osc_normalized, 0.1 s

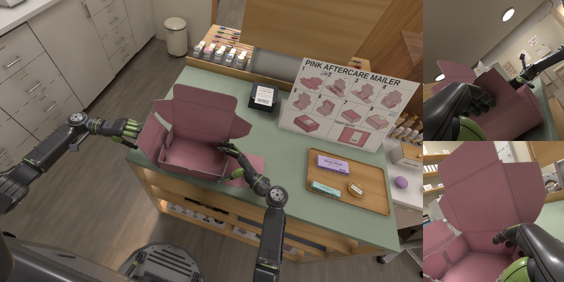R 487 -120 922, -11 92 -38, 92 24 30, 96, tips 15 -14 122, 21 100 125, 5 125 121, -4 106 119, -28 96 106. L 463 183 925, 12 -76 -64, -10 63 -77, 73, tips 15 -3 125, 21 -91 125, 4 -91 125, -13 -92 122, -28 -92 108. Base. Camera 146 -167 1580, 54 13 -83, 32 -95 5

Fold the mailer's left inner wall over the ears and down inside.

[0.000, 0.000, 0.000, 0.000, 0.000, 0.000, -1.00, 0.000, 0.000, 0.000, 0.000, 0.000, 0.000, 0.000, 0.000, 0.000, 0.000, 0.000, 0.000, 0.000, 0.000, 0.000, 0.000, 0.000, 0.000, 0.000, 0.000, 0.000, -0.52, 0.000, 0.000, 0.000, 0.000, 0.000, 0.000, 0.000, 0.000, 0.000, 0.000, 0.000, 0.000, 0.000, 0.000, 0.000, 0.000, 0.000, 0.000]
